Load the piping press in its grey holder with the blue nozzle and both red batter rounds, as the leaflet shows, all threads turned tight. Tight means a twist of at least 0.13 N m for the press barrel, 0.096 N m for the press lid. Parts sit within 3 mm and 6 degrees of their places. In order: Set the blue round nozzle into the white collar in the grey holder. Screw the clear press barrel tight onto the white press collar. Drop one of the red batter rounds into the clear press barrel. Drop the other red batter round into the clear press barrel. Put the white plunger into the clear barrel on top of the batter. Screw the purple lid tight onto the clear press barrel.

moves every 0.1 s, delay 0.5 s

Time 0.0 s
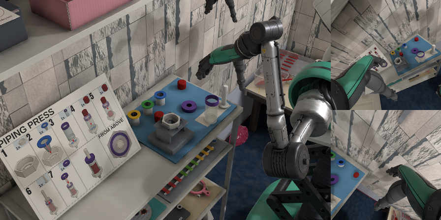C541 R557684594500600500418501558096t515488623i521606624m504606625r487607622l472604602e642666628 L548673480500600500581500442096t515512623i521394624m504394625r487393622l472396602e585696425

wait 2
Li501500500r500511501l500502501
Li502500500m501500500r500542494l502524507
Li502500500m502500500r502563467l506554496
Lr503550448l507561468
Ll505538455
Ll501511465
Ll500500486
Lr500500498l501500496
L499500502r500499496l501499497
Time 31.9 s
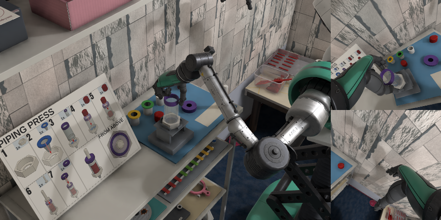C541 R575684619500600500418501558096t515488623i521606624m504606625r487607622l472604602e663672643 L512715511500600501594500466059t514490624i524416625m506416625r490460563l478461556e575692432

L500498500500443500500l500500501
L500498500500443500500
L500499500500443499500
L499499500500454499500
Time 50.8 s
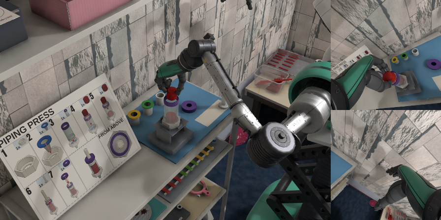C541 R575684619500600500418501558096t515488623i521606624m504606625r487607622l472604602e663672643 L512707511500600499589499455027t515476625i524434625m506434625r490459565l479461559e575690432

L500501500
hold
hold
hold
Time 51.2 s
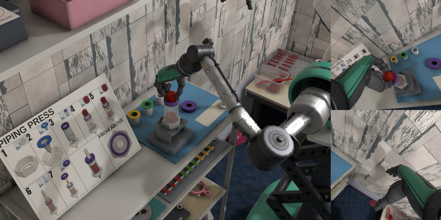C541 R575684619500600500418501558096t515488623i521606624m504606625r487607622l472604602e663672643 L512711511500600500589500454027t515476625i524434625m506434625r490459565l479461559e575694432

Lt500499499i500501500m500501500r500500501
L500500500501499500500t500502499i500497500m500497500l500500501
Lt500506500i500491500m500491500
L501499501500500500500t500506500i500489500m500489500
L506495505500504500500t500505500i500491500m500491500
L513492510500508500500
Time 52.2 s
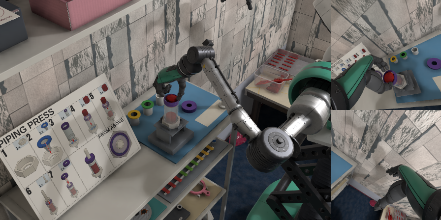C541 R575684619500600500418501558096t515488623i521606624m504606625r487607622l472604602e663672643 L513711512500600500588500453044t515482624i524423625m506423625r490459566l478461559e575694432

L540514534500519500500
L540516534501519500500
L540517533501520500500e497482506
L539518533501520499500e494479511
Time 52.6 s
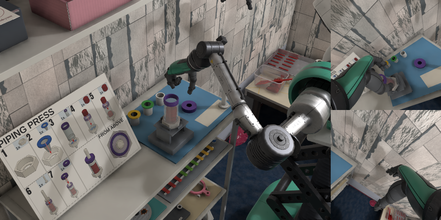C541 R575684619500600500418501558096t515488623i521606624m504606625r487607622l472604602e663672643 L525711522499600500577500436047t515484624i524422625m506422625r490459566l478461559e575691432

L539519533501520499500e493474515
L538520532501519500500
L535519529501517500500
L530518525501515499500
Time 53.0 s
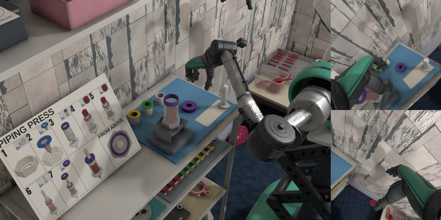C541 R575684619500600500418501558096t515488623i521606624m504606625r487607622l472604602e663672643 L542718536499600499555500417047t515484624i524422625m506422625r490459566l478461559e575683434

L522513518501512499500
L514509512501508500500
hold
L502501501
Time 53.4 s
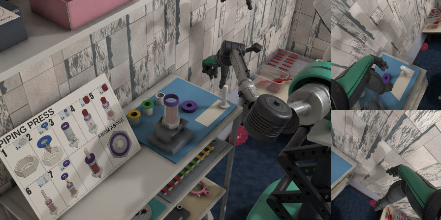C541 R575684619500600500418501558096t515488623i521606624m504606625r487607622l472604602e663672643 L557726550499600499531499405047t515484624i524422625m506422625r490459566l478461559e571670442

hold
hold
hold
L499506501t500495500i500505500m500505500
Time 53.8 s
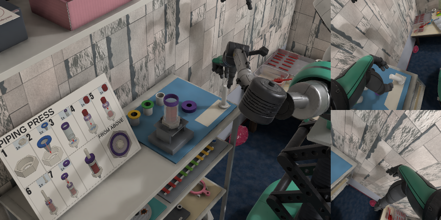C541 R575684619500600500418501558096t515488623i521606624m504606625r487607622l472604602e663672643 L564730556500600499519499402047t515484624i524422625m506422625r490459566l478461559e569666448

L499512501
L499517500t500495500i500505500m500505500
L500518500t500496500i500505500m500505500
L500519500t500496500i500505500m500505500
L500518500t500496500i500505500m500505500
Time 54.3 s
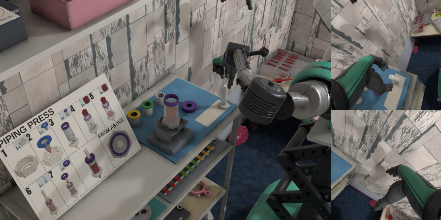C541 R575684619500600500418501558096t515488623i521606624m504606625r487607622l472604602e663672643 L564730556500600500519500402046t515484624i524423625m506423625r490459566l478461559e569666448

L500514500t500496500i500505500m500505500
L501510499t500496500i500505500m500505500
Lt500496500i500505500m500505500
L500501500t500496500i500505500m500505500
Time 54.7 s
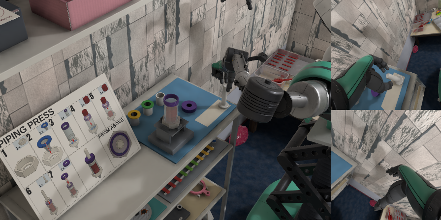C541 R575684619500600500418501558096t515488623i521606624m504606625r487607622l472604602e663672643 L564738556500600500519500402033t515478624i524430625m506430625r490459566l478461559e567666450

Lt500496500i500505500m500505500
Lt500496500i500505500m500505500
Lt500495500i500505500m500505500
Lt500499500i500501500m500501500
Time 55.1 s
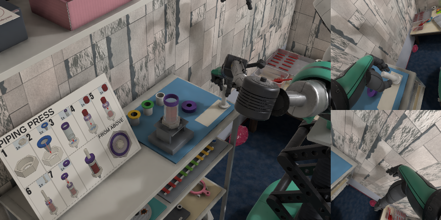C541 R575684619500600500418501558096t515488623i521606624m504606625r487607622l472604602e663672643 L564743556500600500519500402022t515473624i524436625m506436625r490459566l478461559e566667451

Lt500494498i499502499m500502498
Lt501489497i499504498m500504497r500500497l501500498
Lt501487496i499506498m500506497
L500498500r500500497l501500497
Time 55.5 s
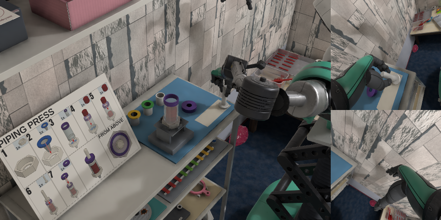C541 R575684619500600500418501558096t515488623i521606624m504606625r487607622l472604602e663672643 L564743556500600500519500402014t515470625i524441626m506441626r490459566l478461559e566667452

L499491498500498500500i499506498r500500497
L496481496500495500500l500500498
L489471491500490500500m499507498r500500497l500500498
L483464485500487500500
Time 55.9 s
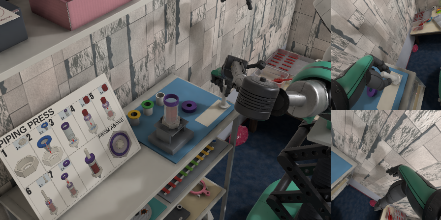C541 R575684619500600500418501558096t515488623i521606624m504606625r487607622l472604602e663672643 L564743556500600500519500402012t515469624i524442626m506441625r490459564l479461558e566667452

L479460481500485500500t501490497m499506498r500499497l500499498
L477460478500484500500t501488497m500506497l500499498
L474461477499484500500r500499498l500499498
L473462477499484499500r499499498l500499498
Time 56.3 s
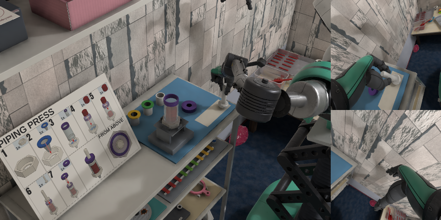C541 R575684619500600499418501558096t515488623i521606624m504606625r487607622l472604602e663672643 L562738554500600500524500403012t515468624i524442626m507441625r490459561l479460556e569667448

L472463476499484500500
L471465475499484500500
L470467474499484500500
L469468473499484500500e502502497
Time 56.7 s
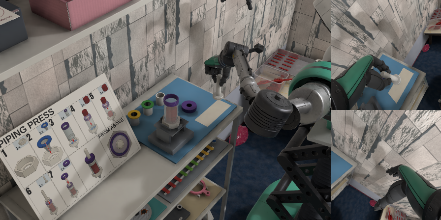C541 R575684619500600499418501558096t515488623i521606624m504606625r487607622l472604602e663672643 L553722546500600501545501411011t515468624i524442625m506442625r490459558l479459553e574673438

L467470471499484500500
L466473470499484500500
L464478470499484500500
L464484469499484500500
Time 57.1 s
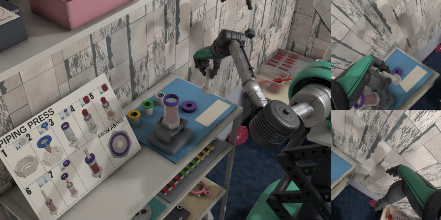C541 R575684619500600499418501558096t515488623i521606624m504606625r487607622l472604602e663672643 L541707536500600501564500423011t515468624i524442625m506442625r490458556l478459551e576675435

L467492471499485500500
L471499475499487501500
L479504482499491501500
L487505489500494500500
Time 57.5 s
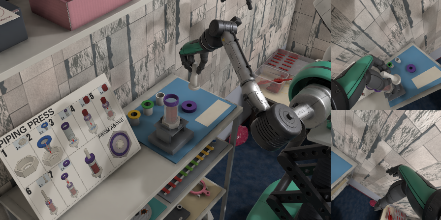C541 R575684619500600500418501558096t515488623i521606624m504606625r487607622l472604602e663671643 L528694524500600501580500440011t515468624i524442625m506442625r490458556l478459551e577675434

L494503495
hold
L501500500499500501500
hold
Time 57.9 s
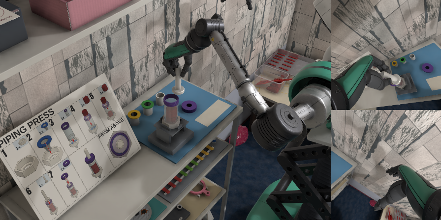C541 R575684619500600500418501558096t515488623i521606624m504606625r487607622l472604602e663671643 L515692512500600500590500457011t515468624i524442625m506442625r490458556l478459551e577677434

L500500500
hold
hold
hold
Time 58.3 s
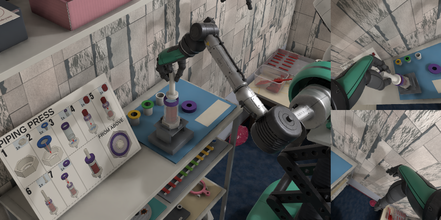C541 R575684619500600500418501558096t515488623i521606624m504606625r487607622l472604602e663671643 L512693510500600500592500461011t515468624i524442625m506442625r490458556l478459551e577677434

L499504501
L497508501
L497512500
L499515500
L501518500
L501519500
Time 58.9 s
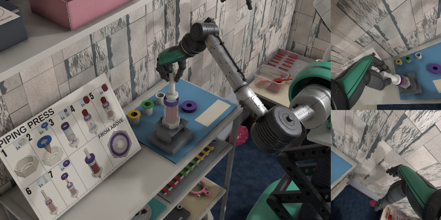C541 R575684619500600500418501558096t515488623i521606624m504606625r487607622l472604602e663671643 L512693510500600500592500461011t515468624i524442625m506442625r490458556l478459551e577678434

L501516500
L501510500
L501505500
hold
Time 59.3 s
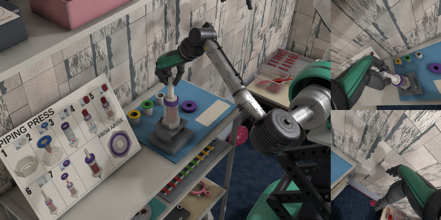C541 R575684619500600500418501558096t515488623i521606624m504606625r487607622l472604602e663671643 L511699511500600500592500461011t515468624i524442625m506442625r490458556l478459551e576682433

hold
hold
Lt501491497i499505498m500504498r500499500
L500500500500499500500t500497499i500502499m500501499
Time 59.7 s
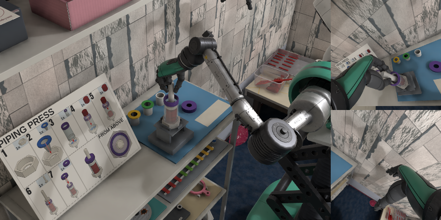C541 R575684619500600500418501558096t515488623i521606624m504606625r487607622l472604602e663671643 L512705510500600500592500461011t515468624i524442625m506442625r490458556l478459551e576687432

Lt500501500i500499500m500499500r500501500
L501498501t500501500i500498500m500499500r500501500
L502492505500498500500t500502500i500498500m500498500
L505486510500497500500t500502500i500498500m500498500
L510486522500495500500t500505500i500493500m500493500r500500501l500501501
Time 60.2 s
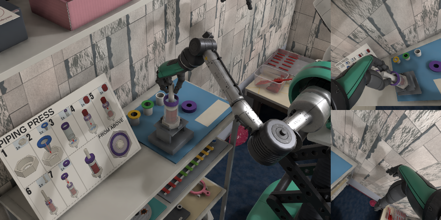C541 R575684619500600500418501558096t515488623i521606624m504606625r487607622l472604602e663671643 L512705511500600500592500461012t515469624i524442625m506441625r490457556l478459551e576687432

L515492534500494500500t500509500i500488500m500489500r500502503l501502503
L519504541500493500500t500514500i500484500m500485500r500501506l501502505
L519516542501493500500t500516500i499483500m500483500l500500504
L517526539501492500500t500517500i499483500m500483500r500500503l500500503
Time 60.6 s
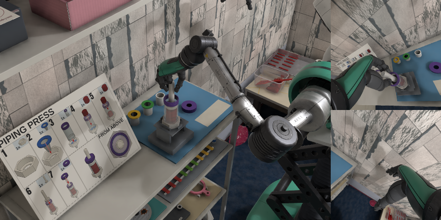C541 R575684619500600500418501558096t515488623i521606624m504606625r487607622l472604602e663671643 L513702513500600500593500463017t515471624i524440625m506439625r490458556l478459551e576681433

L515533535501492500500t500517500i500484500m500484500r500500502e491479530
L514538531501493500500t500510500i500489500m500489500r500500502l500500502
L512541527500493500500r500500502
L510543523500492500500r500500502l501500502
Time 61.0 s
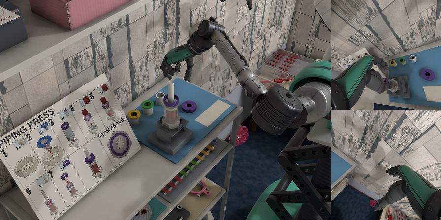C541 R575684619500600500418501558096t515488623i521606624m504606625r487607622l472604602e663671643 L520704529500600499596500473048t515485625i524423626m506423626r490460562l478461556e576662442

L509545520501492500500r500500502
L508546518501492500500e480509531
L507546516500493500500e476520528
L505543512500494500500e477526522
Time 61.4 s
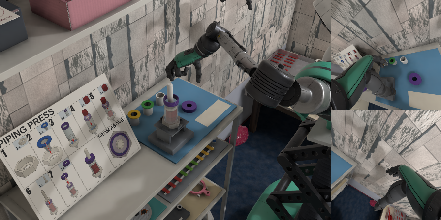C541 R575684619500600500418501558096t515488623i521606624m504606625r487607622l472604602e663672643 L525720542500600499599500483079t515500625i524407626m507407626r490460564l478460558e572654456

L504536509501494501500e481526516
L503525505501495501500e488518512
L502516503e494509509
L501508502500499500500e497504505
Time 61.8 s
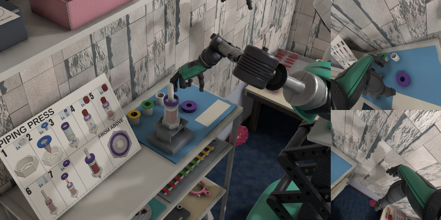C541 R575684619500600500418501558096t515488623i521606624m504606625r487607622l472604602e663672643 L529739550501600499600499495079t515500625i524406626m507406626r490460566l479461559e563657471

hold
hold
hold
hold
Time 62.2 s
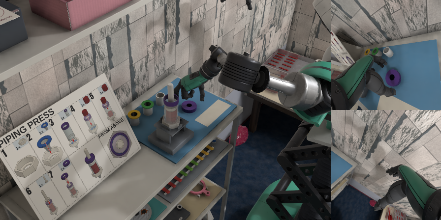C541 R575684619500600500418501558096t515488623i521606624m504606625r487607622l472604602e663672643 L530751553500600500600500501079t515500625i524406626m507406626r490460566l479461559e558664476

L500504499t500496500i500504500m500505500
L500509499
L500513500i500504500m500505500
L500513500t500497500i500504500m500505500
L500511500t500497500i500504500m500505500
L500508499t500497500i500504500m500505500
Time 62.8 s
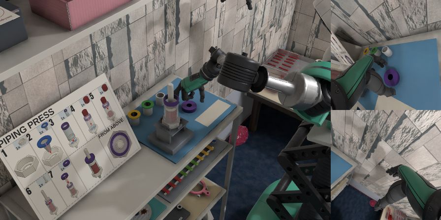C541 R575684619500600500418501558096t515488623i521606624m504606625r487607622l472604602e663672643 L530752554500600500600500501079t515500625i524406626m507406626r490460566l479461559e557665477

Lt500497500i500504500m500505500
Lt500497500i500504500m500505500
Lt500497500i500504500m500505500
Lt500496500i500505500m500506500
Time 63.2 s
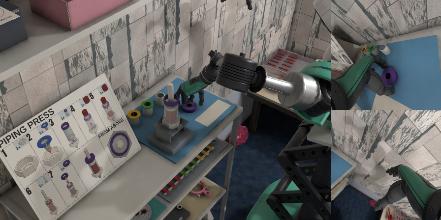C541 R575684619500600500418501558096t515488623i521606624m504606625r487607622l472604602e663672643 L530757553500600500600500501068t515496625i524412626m506413626r490460566l479461559e556667479

Li500505500m500506500
Lt500501500i500505500m500500499
Li500505500
Lt500497500i500501500m500503499
